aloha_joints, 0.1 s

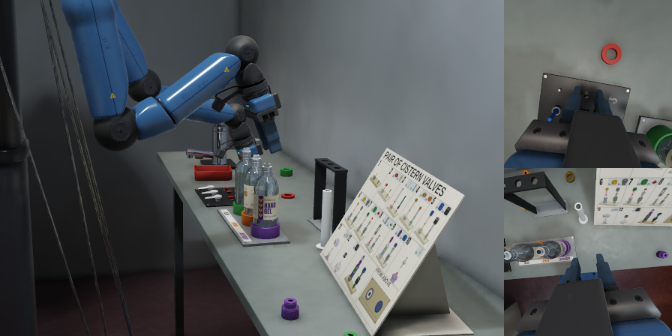R joints -7 3 123 -1 -106 3, 487 -170 1092, 34 2 -94, 7 -100 0, 32. L joints 18 22 55 7 -59 -21, 602 364 870, 34 0 -94, 0 -100 0, 28. Torso joints 845. Base. Camera 49 -1604 1383, 26 94 -23, 97 -26 2
[0.320, 0.381, 0.967, 0.126, -1.022, -0.368, 0.30, -0.124, 0.046, 2.141, -0.022, -1.845, 0.048, 0.34, 0.845, 0.000, 0.000, 0.000]

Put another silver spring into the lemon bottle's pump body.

[0.320, 0.401, 0.887, 0.131, -0.962, -0.377, 0.30, -0.124, 0.046, 2.142, -0.022, -1.845, 0.048, 0.34, 0.845, 0.000, 0.000, 0.000]
